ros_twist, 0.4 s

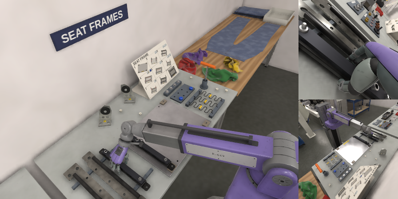R 638 253 30, 0 0 -100, -4 100 0, 43, tips 15 19 122, 21 80 123, 4 73 123, -13 72 120, -28 79 107. Base. Camera 163 560 999, 48 -56 -68, -79 -62 -4

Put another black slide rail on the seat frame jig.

twist: {linear: {x: 0.000, y: 0.000, z: 0.000}, angular: {x: 0.00, y: 0.00, z: 0.00}}
gripper: {position: 0.037}
thumb: {thumb_x: 0.002, thumb_y: 0.023, thumb_z: -0.003}
index: {index_x: 0.000, index_y: -0.001, index_z: 0.000}
middle: {middle_x: 0.000, middle_y: -0.004, middle_z: -0.001}
ring: {ring_x: 0.001, ring_y: 0.008, ring_z: -0.001}
little: {little_x: 0.000, little_y: -0.007, little_z: 0.000}
cmd_vel: {linear: {x: 0.000, y: 0.000}, angular: {z: 0.000}}
